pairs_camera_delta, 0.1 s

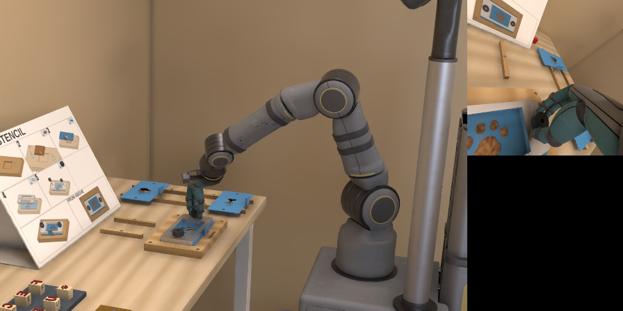R -94 142 1850, -4 96 27, -38 -26 89, 19, tips 9 23 104, 21 54 105, 6 55 106. Base. Camera 1549, 4 -96 -28

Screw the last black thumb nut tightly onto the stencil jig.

position x=+1 y=+0 z=+1 rotation rx=-0.2 ry=+16.4 rz=+4.4 grip=-15 thumb thumb_x=+8 thumb_y=+27 thumb_z=-11 index index_x=-3 index_y=-13 index_z=-5 middle middle_x=-1 middle_y=-15 middle_z=-7 | base forward=+0 left=+0 turn_left=+0.0
